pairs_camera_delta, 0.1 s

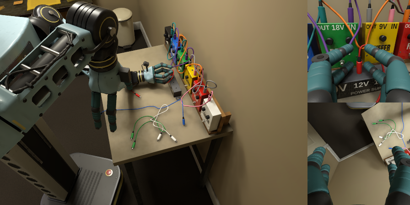R -98 3 570, 4 62 78, 23 -77 60, 112, tips 19 -66 131, 19 66 131, -19 66 131, -19 -66 131. L 84 -153 1160, 99 -13 -6, 7 79 -61, 18, tips 19 17 131, 19 -17 131, -19 -17 131, -19 17 131. Base. Camera 888, -4 -62 -78

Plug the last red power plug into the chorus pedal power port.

R: position x=+0 y=+0 z=+0 | L: position x=-6 y=-1 z=-2 rotation rx=-0.1 ry=-0.4 rz=+0.3 grip=+1 index index_x=+0 index_y=+0 index_z=+0 middle middle_x=+0 middle_y=+0 middle_z=+0 ring ring_x=+0 ring_y=+0 ring_z=+0 | base forward=+0 left=+0 turn_left=+0.0
